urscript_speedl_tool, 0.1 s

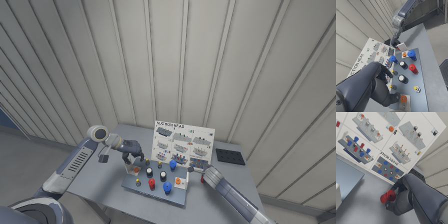R 224 715 370, 0 100 -1, 34 1 94, 16, tips 15 26 124, 15 70 126, 6 43 73, -10 40 65, -22 39 59. L -169 523 351, 0 100 0, -96 0 -27, 29, tips 15 -16 124, 15 -77 125, 6 -44 74, -10 -40 66, -21 -39 60. Base. Camera 764, 0 54 84, 100 0 0

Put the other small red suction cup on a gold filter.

speedl(in_tool([-0.008, 0.001, -0.144, 0.00, 0.00, 0.00]), a=5) # right
rq_move(222) # right
set_thumb([0.000, 0.000, 0.000]) # right
set_index([0.000, 0.000, 0.000]) # right
set_middle([0.000, 0.000, 0.000]) # right
set_ring([0.000, 0.010, -0.007]) # right
set_little([0.000, 0.000, 0.000]) # right
speedl(in_tool([0.000, 0.000, 0.000, 0.00, 0.00, 0.00]), a=5) # left
rq_move(177) # left
set_thumb([0.000, 0.000, 0.000]) # left
set_index([0.000, 0.000, 0.000]) # left
set_middle([0.000, 0.000, 0.000]) # left
set_ring([0.000, 0.000, 0.000]) # left
set_little([0.000, 0.000, 0.000]) # left
set_base([0.000, 0.000, 0.00])
